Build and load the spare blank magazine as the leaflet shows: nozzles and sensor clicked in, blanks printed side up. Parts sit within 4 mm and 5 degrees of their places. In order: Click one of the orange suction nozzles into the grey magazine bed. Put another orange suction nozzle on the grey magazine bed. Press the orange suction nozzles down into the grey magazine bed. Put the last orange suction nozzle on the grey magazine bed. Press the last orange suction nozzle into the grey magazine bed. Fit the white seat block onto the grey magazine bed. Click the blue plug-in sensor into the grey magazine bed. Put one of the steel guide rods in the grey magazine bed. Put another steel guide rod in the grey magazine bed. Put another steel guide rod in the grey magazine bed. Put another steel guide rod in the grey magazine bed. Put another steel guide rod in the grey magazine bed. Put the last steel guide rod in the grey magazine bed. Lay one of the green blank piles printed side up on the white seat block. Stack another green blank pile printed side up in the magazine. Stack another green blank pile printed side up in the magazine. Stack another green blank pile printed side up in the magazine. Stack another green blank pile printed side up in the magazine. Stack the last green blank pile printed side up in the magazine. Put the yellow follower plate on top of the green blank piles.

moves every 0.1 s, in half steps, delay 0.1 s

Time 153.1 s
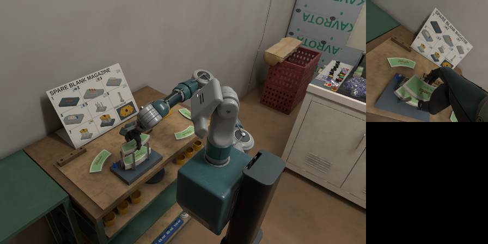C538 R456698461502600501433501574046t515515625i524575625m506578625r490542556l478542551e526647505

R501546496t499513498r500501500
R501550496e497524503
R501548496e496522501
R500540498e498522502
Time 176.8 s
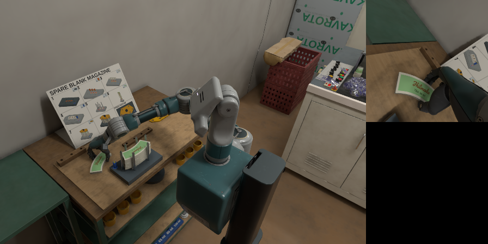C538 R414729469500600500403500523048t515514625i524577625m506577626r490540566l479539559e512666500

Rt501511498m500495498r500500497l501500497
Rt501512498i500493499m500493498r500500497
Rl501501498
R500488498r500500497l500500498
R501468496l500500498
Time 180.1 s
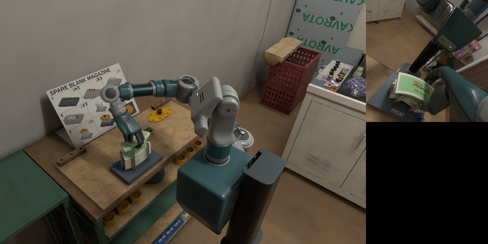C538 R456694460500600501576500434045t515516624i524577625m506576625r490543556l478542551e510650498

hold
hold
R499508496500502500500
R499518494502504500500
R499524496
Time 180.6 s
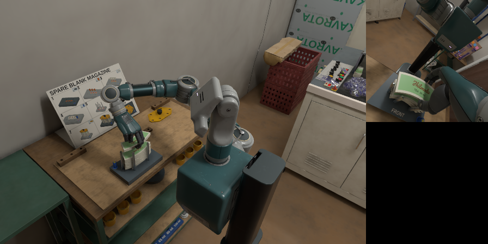C538 R455694460500600500575500434045t516516625i524577625m506576625r490543556l478542551e510651498

R499526496
R501532496
R501536496
R500528498
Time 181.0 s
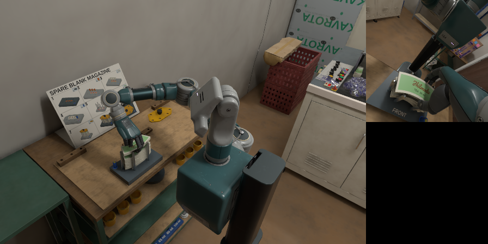C538 R455700459500600501574501433045t516516625i524577625m506576625r490543556l478542551e510654499

R500518498500502500500t500512498
hold
hold
hold
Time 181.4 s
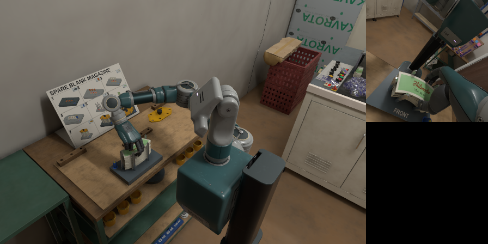C538 R455705460500600501574501433045t516516624i524577625m506576625r490543556l478542551e510657499

Rt500509499i500495500m500496500
Rt500503500i500498500m500499500
Rt500499500i500501500m500501500
Rt500499500i500501500
Rt500498500i500502500m500502500
R498494498t500498500i500503500m500502500
R501474496t500496500i500504500m500505500r500499501l500499501e498484498
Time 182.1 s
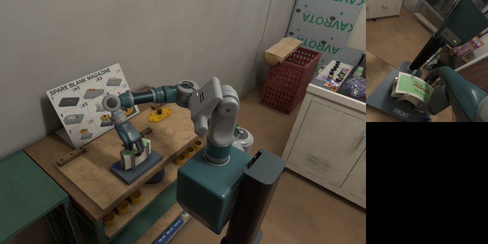C538 R455705460500600501574501433050t515513624i524579625m506578625r490543556l478542551e510657499

R502454500500504500500t500497500r500499502l501498503e500472498
R507446524500522500500i500502500r500498506l501498505e526474512
R511450552500546500500t500504500i500497500m500497500r500498509l501499507e550482526
R518468576500568500500t500506500i500495500m500495500e576488536
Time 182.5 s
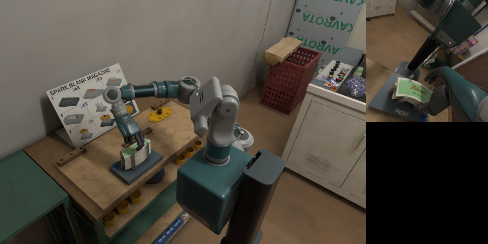C538 R456696463500600501566501425056t515510624i524582625m506582625r490541560l479539555e512652500

R521486589500578500500i500495500m500495500
R520500593500582500500t500505500i500495500m500495500l500500501
R520502593502584500500t500504500i500496500m500496500
R520506591502584500500t499500500i500499500m501500500e589502522
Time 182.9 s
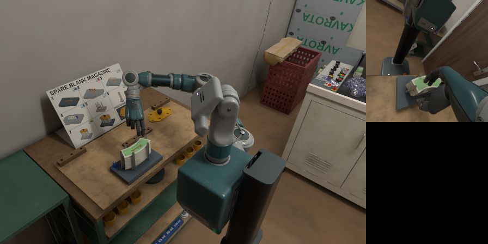C538 R460693482501600500516500401043t515517625i524576625m506576625r490540566l479539559e530652508

R520506591500584500500t500504499i500497499m500498499
R520508593502582502500t500502500i500499500m500499500
R520510593502582502500t500503500i500498500
R520512591502584500500t500506499i499497500m500497500r500500498l500500499e573502502
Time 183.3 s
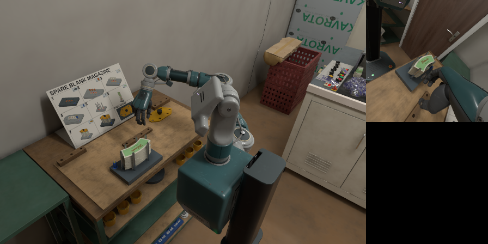C538 R464695503501600500457500410038t515520624i524573625m506574625r490540566l479539559e548653511

R520514591502584500500t499500500i500501500m500499500r500500501l500500501
R520514593502582500500t500498500i500501500m500501500r500500501l500500501
R520516593502582500500r500500501
R520518593502584500500m500501500e546500494
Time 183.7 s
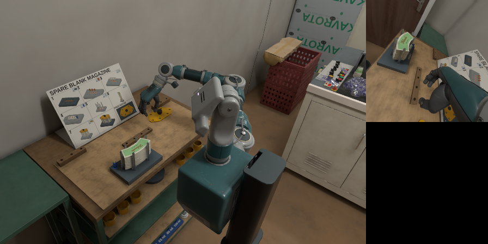C538 R468698523501600499413501451037t515521624i524573625m506573625r490540566l478539560e563654511

R520520591502584500500e541496493
R520522591502584500500e530500494
R518524590502582500500e515500497
R519530588502580498500e507496497
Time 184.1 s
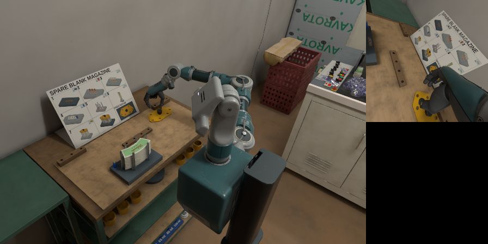C538 R472702543500600499400500510038t515520624i524573625m506574625r490540566l478539560e571654510

R516532584504576499500e494496501
R513538571504564499500e485500503
R510542554502550500500e478504505
R506540528502530498500
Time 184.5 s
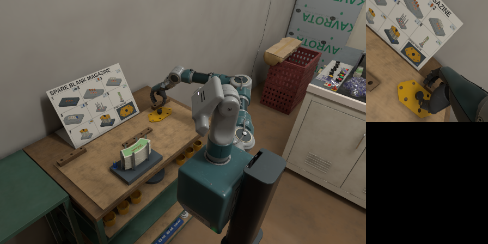C538 R475710560500600499417500556038t515520624i524573625m506574625r490540566l478539560e571653510

R504532509502512498500
R500518498
hold
hold
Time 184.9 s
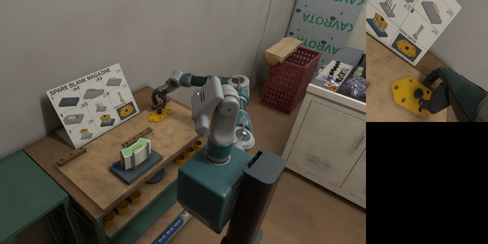C538 R476716563500600500423500564038t515520624i524573625m506574625r490540566l478539560e569655511

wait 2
R501510496
R501522496
R502532498
R500534498t500502500i500498500m500498500
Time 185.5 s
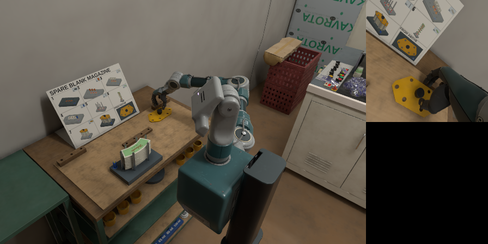C538 R476718563501600500423500564038t515520624i524573625m506574625r490540566l478539560e569655511

R501534496t500505500i500496500m500495500
R501526496i500496500
R503514497t500504500i500496500m500495500
Rt500503500i500496500m500495500
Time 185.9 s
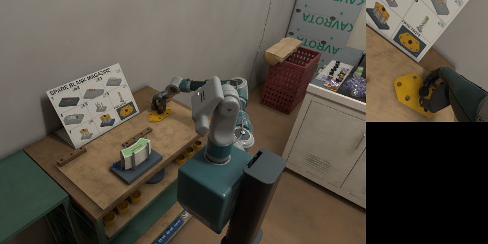C538 R476725563501600500423500564031t515524624i524570625m506570625r490540566l478539560e568658511

Rt500503500i500496500m500495500
Rt500503500i500501500m500501500
Rt500501500i500501500m500502500
Rt500504499i500497499m500497499r500500499l501500499
Rt500509498i499494499m500493498r500500497l501500497
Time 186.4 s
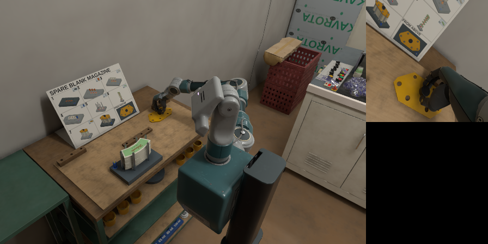C538 R476726563500600500423500564026t515527624i524568625m506568625r490540566l478539560e568658511

R498498498t501511497i499493499m500493498
Rt501508498i499496499m500495499r500500497l501500497
Rt501509498i500496499r500500497l501500497
R501494496r500500497
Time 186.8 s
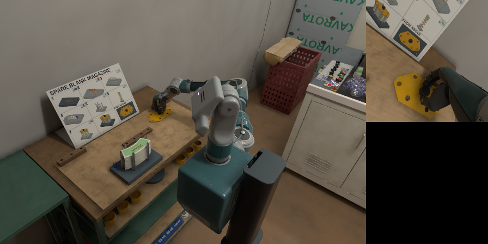C538 R476726563500600500423500564023t515528624i523566625m506565625r490540563l479539556e568658511

R501478496r500500497l500500498
R501456496r500500497l500500498
R499426496e502478498
R497410487500492500500t501511497i499495499m500494498r500501498l500501498e507472495
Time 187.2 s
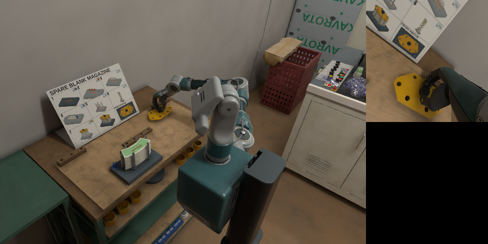C538 R476720563500600500423500564022t515528624i524565625m506565626r490540559l479539554e569657511

R491416457500464500500t501513497i499494499
R486436427500436500500m500493497
R483452410500422500500t501514496i499492498m500492497r499501499l500501499
R480462405498418500500
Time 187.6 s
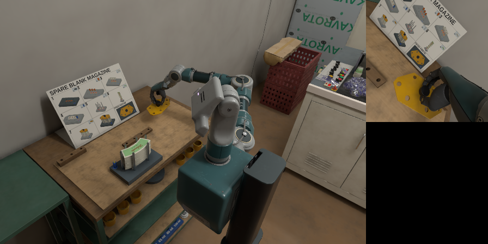C538 R474705553500600501407500538022t516528624i524565626m507565625r490541558l479540552e572653510

R480468405498416500500l500501499
R480470405498416502500r500501499e476500505
R480472405498416502500e468496505
R481474403498418500500e456494506
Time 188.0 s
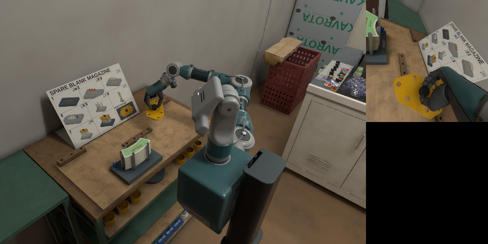C538 R470698534500600500402500479022t516528624i524565625m507565625r490542556l478542551e570654510

R482476406500418500500e452498505
R482476406500418500500e441494505
R482476406498416500500
R480478405498416498500
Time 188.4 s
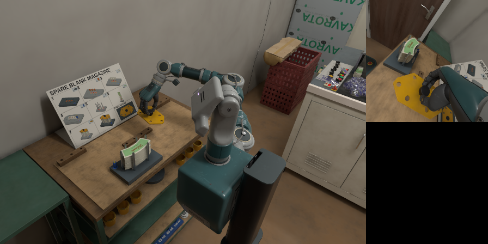C538 R467694515500600501430500428022t516528624i524565625m507565625r490542556l478542551e561652511

R480480405498418498500
R480482405498418498500e420492492
R482482406498418500500e419488488
R482482408500418500500e414486482
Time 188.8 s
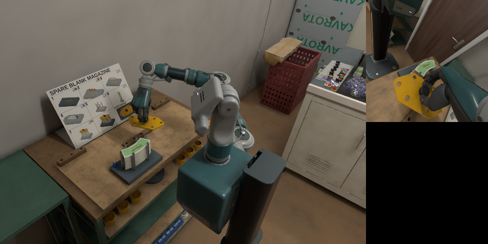C538 R463690496500600500484500401022t516528624i524565625m507565625r490542556l478542551e545651511

R482482408500418500500e411490478
R482484408500420498500e412490472
R482490410500424498500e413496468
R482494416500428500500e418496465
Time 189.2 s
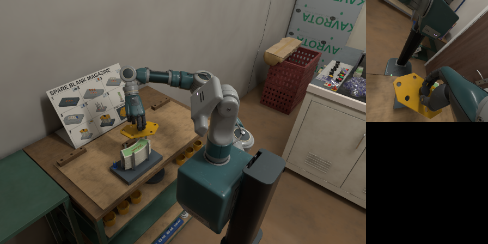C538 R459687477500600500541500409022t516528624i524565625m507565625r490542556l478542551e527648506

R487500429498438500500e431500468
R490504444500452498500e449500472
R493514466500470498500e469496481
R498522481500486500500e486488489
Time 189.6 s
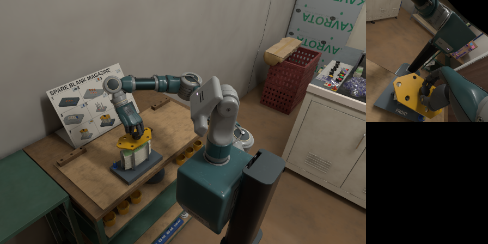C538 R457688463500600500575500433022t516528624i524565625m507565625r490542556l478542551e513648500

R502516492e498492498
Re500498500
hold
hold
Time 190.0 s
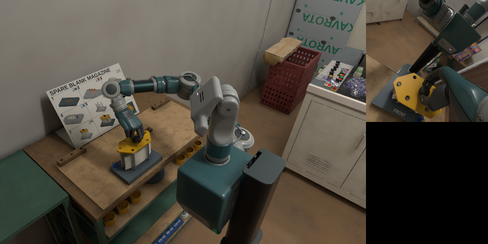C538 R457690462500600500577500436022t516528624i524565625m507565625r490542556l478542551e512646498

hold
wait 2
R500500498
R500504500500500498500
R500508500t502514496m499492497r500501499
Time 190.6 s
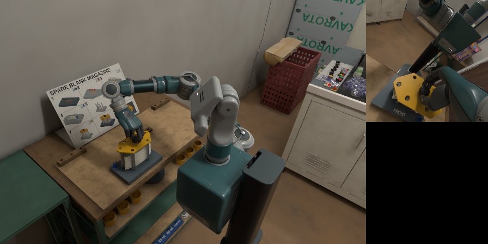C538 R457691462500600500577500436022t516528624i524565625m507565625r490542556l478542551e512646499

R500508498500500498500
R500508498
R500508498
R501508496
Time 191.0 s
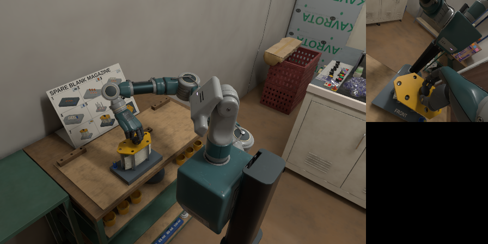C538 R456693463501600500577499436021t516528624i524565625m506564625r490543556l478542551e511647499

R501508496
R501510496
R501510496
R501510496
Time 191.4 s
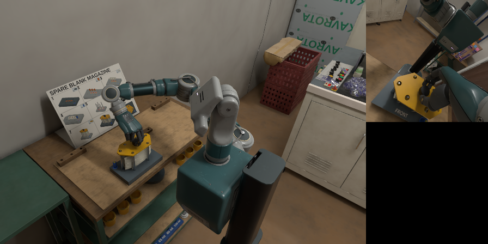C538 R456695463501600500577499436021t516528624i524565625m506564625r490543556l478542551e511649499

R500508498
R500510498
R500510498e500502500
R501510496e500502500
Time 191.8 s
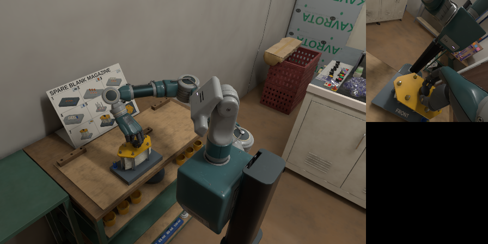C538 R456698463501600500577499436021t516528624i524565625m506564625r490543556l478542551e511650499

R501498496e498504500
hold
hold
hold
